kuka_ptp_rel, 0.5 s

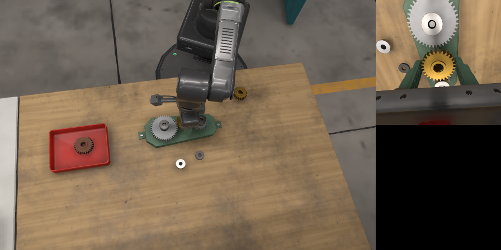R joints -10 34 74 0 72 -103, 592 30 73, 0 0 -100, -91 -41 0, 57. Torso joints 345. Base. Camera 952 85 929, -38 -5 -92, -29 96 7

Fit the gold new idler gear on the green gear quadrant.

PTP_REL {A1 0.01, A2 0.68, A3 1.02, A4 0.00, A5 -1.70, A6 0.00}
GRIP(47.4)
